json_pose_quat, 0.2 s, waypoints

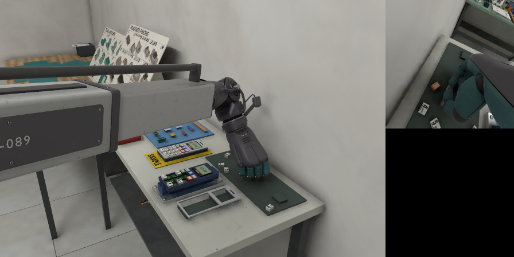R 796 14 6, 28 3 -96, -36 -92 -13, 0, tips 18 34 104, 19 58 103, 6 35 83, -8 30 75, -18 32 67. Base. Camera 176 -379 479, 63 64 -43, 72 -70 1
{"arm": {"position": [0.796, 0.014, 0.006], "rotation": [0.041, -0.971, 0.189, -0.137], "gripper": 0.000, "thumb": [0.018, 0.034, 0.104], "index": [0.019, 0.058, 0.103], "middle": [0.006, 0.035, 0.083], "ring": [-0.008, 0.030, 0.075], "little": [-0.018, 0.032, 0.067]}, "base": [0.000, 0.000, 0.000]}

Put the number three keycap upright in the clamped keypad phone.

{"arm": {"position": [0.789, 0.017, 0.024], "rotation": [0.044, -0.973, 0.188, -0.129], "thumb": [0.018, 0.040, 0.101], "index": [0.020, 0.053, 0.101], "middle": [0.006, 0.033, 0.079], "ring": [-0.008, 0.029, 0.071], "little": [-0.017, 0.031, 0.064]}}
